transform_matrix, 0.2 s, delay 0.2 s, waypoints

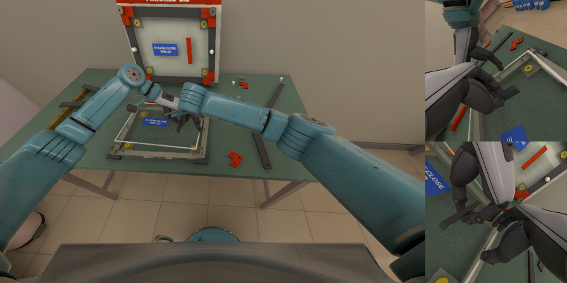R 563 53 67, 1 -7 -100, 100 1 0, 59, tips 15 11 124, 24 85 125, 6 84 125. L 560 132 70, 0 -7 -100, -2 100 -7, 5, tips 12 -36 123, 23 -54 125, 6 -56 125. Base. Head 0 55. Camera 160 0 501, 57 0 -82, 0 -100 0
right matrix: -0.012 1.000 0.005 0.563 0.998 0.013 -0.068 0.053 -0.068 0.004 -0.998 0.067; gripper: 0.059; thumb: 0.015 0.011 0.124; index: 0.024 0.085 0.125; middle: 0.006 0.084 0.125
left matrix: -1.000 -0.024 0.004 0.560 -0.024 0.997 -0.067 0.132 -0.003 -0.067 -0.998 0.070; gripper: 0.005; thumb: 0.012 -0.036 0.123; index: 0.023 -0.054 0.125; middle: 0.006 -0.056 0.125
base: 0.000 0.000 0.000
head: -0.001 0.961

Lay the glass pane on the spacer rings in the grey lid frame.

right matrix: -0.065 0.998 0.009 0.566 0.996 0.065 -0.068 0.053 -0.068 0.004 -0.998 0.068; gripper: 0.058; thumb: 0.015 0.011 0.125; index: 0.024 0.084 0.125
left matrix: -0.998 -0.068 0.007 0.560 -0.068 0.995 -0.076 0.132 -0.002 -0.076 -0.997 0.073; gripper: 0.000; thumb: 0.019 -0.072 0.104; index: 0.020 -0.039 0.118; middle: 0.005 -0.035 0.111
base: 0.000 -0.001 0.000
head: 0.001 0.961
